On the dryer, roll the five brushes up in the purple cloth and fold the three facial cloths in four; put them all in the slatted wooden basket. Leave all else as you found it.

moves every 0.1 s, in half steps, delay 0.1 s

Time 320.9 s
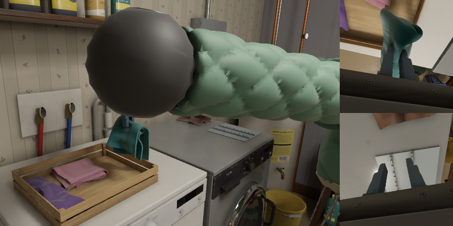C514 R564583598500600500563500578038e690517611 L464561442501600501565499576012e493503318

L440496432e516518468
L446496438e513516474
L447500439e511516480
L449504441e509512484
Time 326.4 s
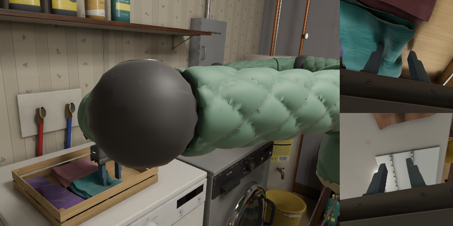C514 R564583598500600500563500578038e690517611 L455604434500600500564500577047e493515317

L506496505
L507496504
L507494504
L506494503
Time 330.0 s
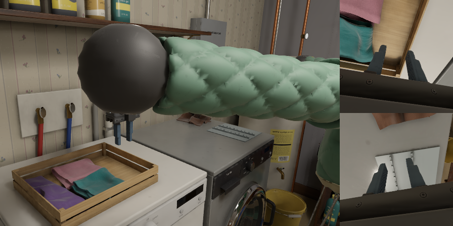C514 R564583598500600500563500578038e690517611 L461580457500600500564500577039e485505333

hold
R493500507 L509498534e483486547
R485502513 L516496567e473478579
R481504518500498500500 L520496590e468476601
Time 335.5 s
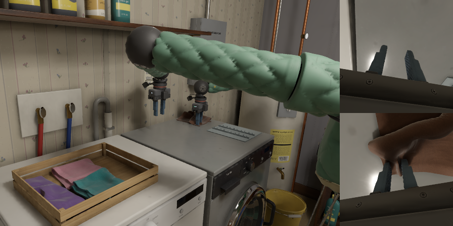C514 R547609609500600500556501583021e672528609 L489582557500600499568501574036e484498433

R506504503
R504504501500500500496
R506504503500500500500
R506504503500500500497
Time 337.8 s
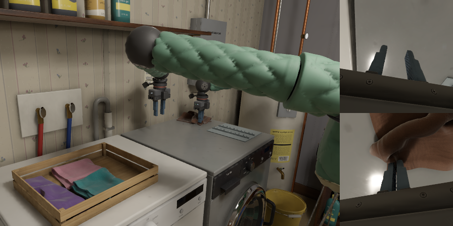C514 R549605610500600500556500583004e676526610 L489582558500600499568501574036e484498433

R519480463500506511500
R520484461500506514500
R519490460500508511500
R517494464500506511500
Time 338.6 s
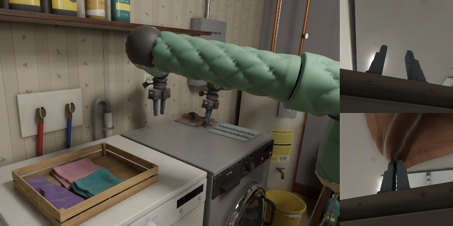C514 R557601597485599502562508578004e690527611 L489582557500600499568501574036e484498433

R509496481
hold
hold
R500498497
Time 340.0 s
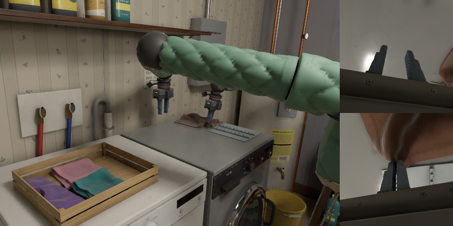C514 R558601594483599501563510577004e691527611 L495585577500600500563500577036e493502454

L533514573501492501500e554542592
Re486500500 L535516571501494501500e558540590
L536518570503494500500e559544589
L539518570501494499500e565546589
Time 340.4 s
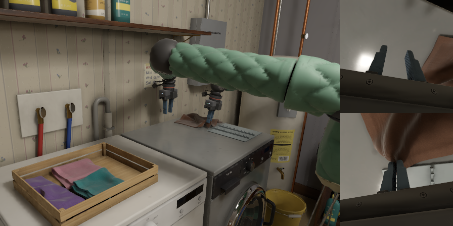C514 R558601594483599501563510577004e691526611 L501589592500600500559500580036e503507469

L539522564500494500500e569546587
L540524565501494501500
L537524560501494501500
L535526553501494501500
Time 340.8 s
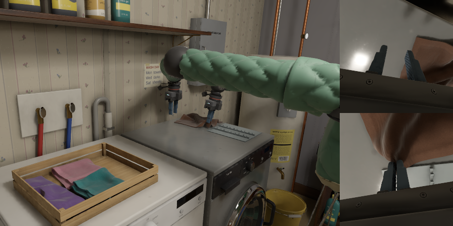C514 R558601594483599501563510577004e691526611 L510594607500600500556500583036e514513483

L530524542
L525526532
L516524521
L513522515
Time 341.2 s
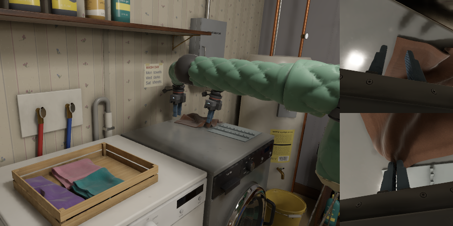C514 R558601594483599501563510577004e691526611 L515600616500600500554500584036e522519490

L512522508500498500500
L509520505e545536534
L507520504e543534530
L506516503e539536526
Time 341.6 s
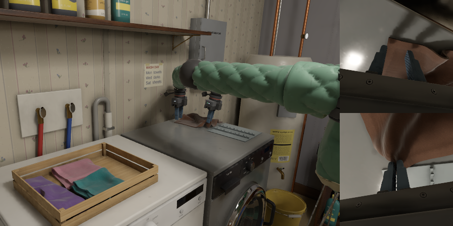C514 R558601594483599501563510577004e691526611 L517605618500600500553500585036e526522493

L501510499e533534520
Le532526522
hold
R500496497 L501494496
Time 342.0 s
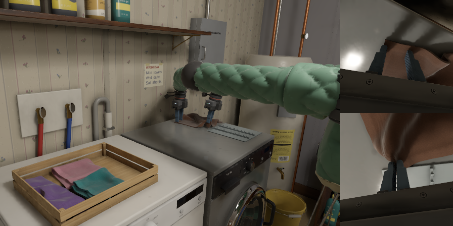C514 R558601594483599501563510577004e691526611 L517607619500600500553500585036e527523494

hold
hold
L501500496
L501502496
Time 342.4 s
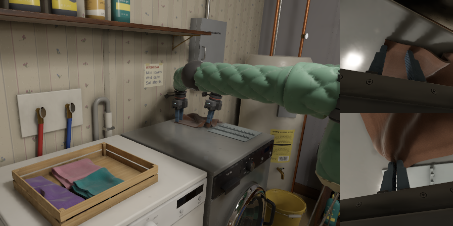C514 R558601594483599501563510577004e691526611 L518607619500600500553500585036e527523494

L501504496
L501502496
L501502496
L500504494
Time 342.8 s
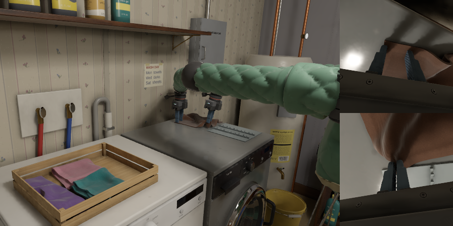C514 R558601594483599501563510577004e691526611 L518609619500600500553500585036e527524494

hold
L501502496500500500496
L501502499
L503502500
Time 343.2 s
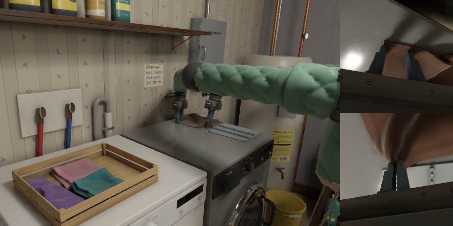C514 R558601594483599501563510577004e691527611 L518609619500600500553500585033e527524494

L503504500500500500496
L504502498
L504502498500500500496
L504502501
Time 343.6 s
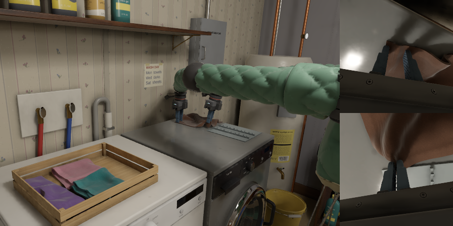C514 R558601594483599501563510577004e691527611 L518609620500600500553500585025e528525495

L504502501500502500496
L506502500
L506502500500500500496
L506502500
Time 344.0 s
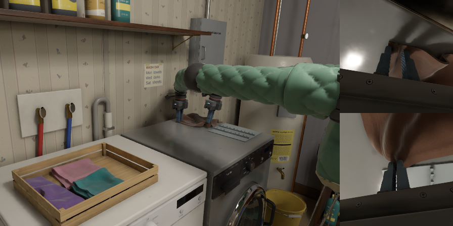C514 R558601594483599501563510577004e691527611 L519609621500600500553500585016e529525496

L506502500500500500496
L504502501
L503502500501500501497
L504502498
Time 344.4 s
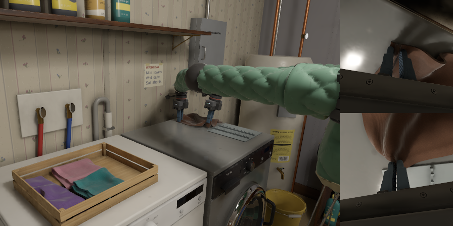C514 R558601594483599501563510577004e691527611 L519609622500600500553500585009e531526497

L504502498500500500497
L504502501
L504500498500500500497
hold
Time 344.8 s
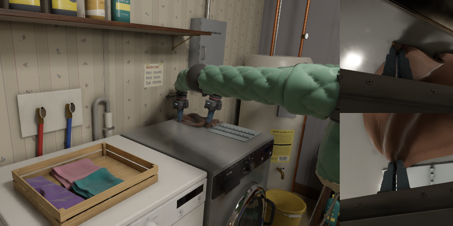C514 R558601594483599501563510577004e691527611 L520609622500600500553500585004e531526497

L501502496
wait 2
L503502497501500499506
R500496497 L501492496
R496492496 L500476494
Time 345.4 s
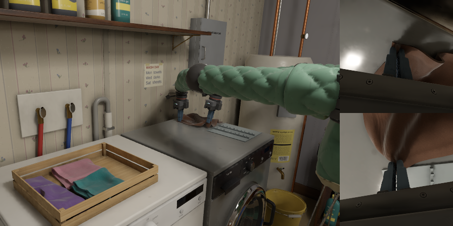C514 R558601594483599501563510577004e691527611 L520609622500600500553500585004e531526497

R493488493501500499500 L497460492500498500500
R491486492501498496500 L494454486
R490482488501496496500 L488458481500496500500
R485480483501494496500 L482464475
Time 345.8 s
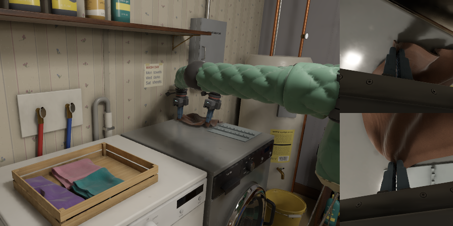C514 R557600593485599502563508578004e688525611 L519602621500600500552500585004e527521494

R478478479500492494500 L474466470500494500500e491496495
R472476474500490494500 L461466460501492499500e480492484
R467472468500486494500 L452468452501492499500e472490477
R465470464501484493500 L445470445500492500500
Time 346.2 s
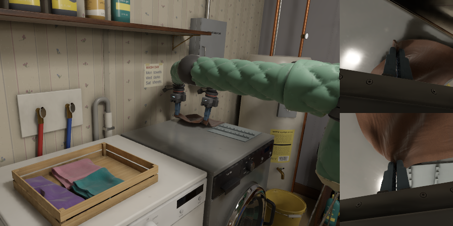C514 R552595589488599501558506581004e680523610 L512596615500600501548499587004e519515487

R464466463501482493500 L440468441500490500500
R464464463500482494500 L442470439500488500500
R465468461500482494500 L443472438500488500500e468492467
R468470464501484496500 L449472443500490500500
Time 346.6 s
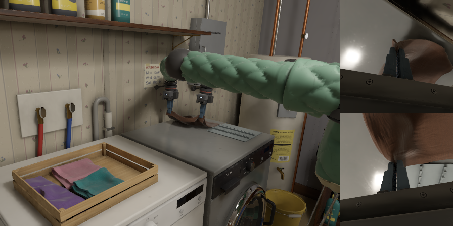C514 R544589582493600500548504588004e670520609 L500591603500600501542499591004e508510476

R469470466501484496500 L450470445500490500500
R472472465500486497500 L457472446500488500500
R475474465500486497500 L463474446499488499500
R478476465500486497500 L463476443499486499500e479498469
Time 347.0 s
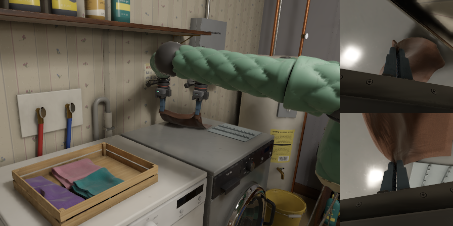C514 R538584576496600500538502592004e662518608 L491586593500600501535499594004e500506465

R479476464501488496500 L466476440500486500500e476496464
R481474462503488497500 L468474437500486500500e476492461
R482474461501488499500 L473474436500486500500
R483474462500488497500 L475476436500484500500
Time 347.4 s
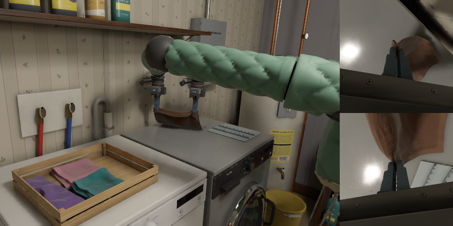C514 R534580569498600500530500595004e655515606 L484581581500600501526499596004e493501453

R485476464500488497500 L477476437500484500500
R486476462501488499500e460492487 L480476437500486500500
R489478462500490500500e464492488 L484478438499486499500e483496462
R489478462499490499500 L488478440499488499500e486492465
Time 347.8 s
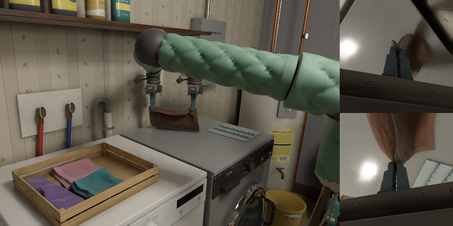C514 R530575561499600500522500598004e649512604 L479577568500600501516499599004e487497441

R492478465499490499500 L490478441500488500500
R495478465501490499500 L493478444500490500500
R498478465501490499500 L497478448500490500500
R503480465500490500500 L501478449500492500500
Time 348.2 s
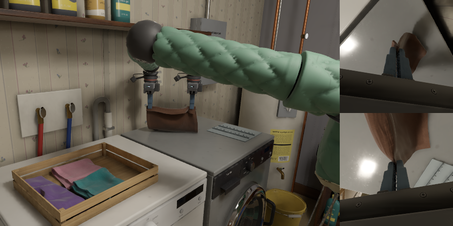C514 R529571554500600500516500599004e645510602 L477573557500600501509499600004e484493430

R509482462500490500500 L507480446500492500500
R514480456500490500500 L513480446499494499500e492494468
R518480451500490500500 L517480444499494499500e493490466
R523480450500490500500 L520482441500494500500
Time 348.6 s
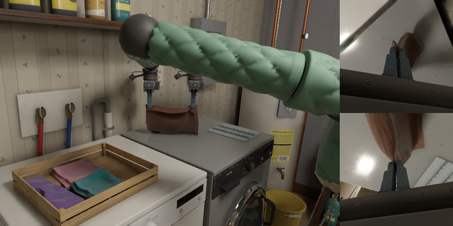C514 R530568546500600500509500600004e644508602 L478570546500600501504499600004e481489419

R525482450500492500500 L522484441500494500500
R528482447500492500500 L525482441500494500500
R531482447500492500500 L528482444499494499500
R534482449499492499500e493494496 L530482445e496494466
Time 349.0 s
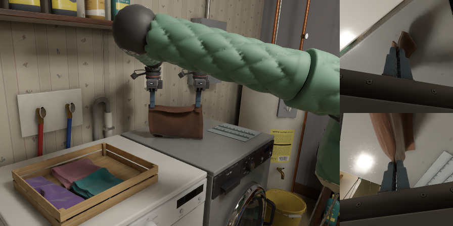C514 R535565536500600501503499600004e643507601 L483567534500600501500499600004e479487407

R534482452499494499500 L531480447500496500500
R533482457500496500500 L533478451500496500500
R533480459500496500500 L533480457
R533480462 L531478461
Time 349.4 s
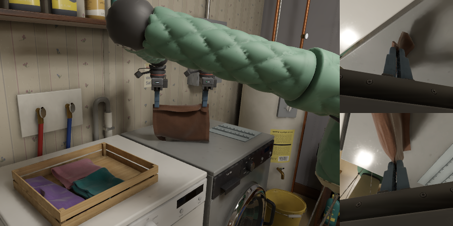C514 R541561526500600501500499600004e643504601 L488563524500600501498499600004e479485397

R533480465499496499500 L531480464499498501500e500494483
R532480467 L531478464e501492484
R533478465500496500500 L531478464500498500500e501492482
R533480465 L533476465
